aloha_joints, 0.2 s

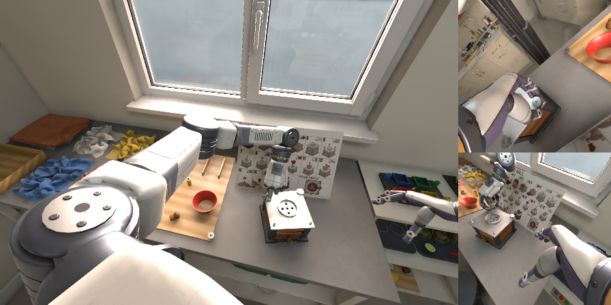R joints 54 21 -39 59 82 -78 -26, 633 -102 223, -34 26 -90, 61 79 0, 96, tips 15 -12 123, 21 106 124, 4 106 125, -13 107 122, -28 104 102. L joints 69 31 -90 55 109 -96 -133, 531 242 129, 0 0 -100, 91 41 0, 30, tips 13 -25 124, 24 -69 125, 6 -69 125, -10 -41 58, -22 -41 52. Torso joints 888. Base. Camera 111 55 753, 53 49 -69, 68 -74 0
[1.205, 0.542, -1.566, 0.961, 1.895, -1.683, -2.327, 0.31, 0.013, -0.025, 0.124, 0.024, -0.069, 0.125, 0.006, -0.069, 0.125, -0.010, -0.041, 0.058, -0.022, -0.041, 0.052, 0.942, 0.361, -0.675, 1.027, 1.427, -1.369, -0.455, 1.00, 0.015, -0.012, 0.123, 0.021, 0.106, 0.124, 0.004, 0.106, 0.125, -0.013, 0.107, 0.122, -0.028, 0.104, 0.102, 0.888, 0.000, 0.000, 0.000]

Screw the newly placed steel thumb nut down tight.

[1.139, 0.692, -1.473, 1.107, 1.987, -1.446, -1.921, 0.33, 0.014, -0.024, 0.124, 0.024, -0.069, 0.125, 0.006, -0.070, 0.125, -0.010, -0.041, 0.061, -0.021, -0.040, 0.056, 0.941, 0.362, -0.675, 1.030, 1.427, -1.369, -0.453, 1.00, 0.015, -0.012, 0.123, 0.021, 0.106, 0.124, 0.004, 0.106, 0.125, -0.013, 0.107, 0.122, -0.028, 0.104, 0.102, 0.888, 0.000, 0.000, 0.000]
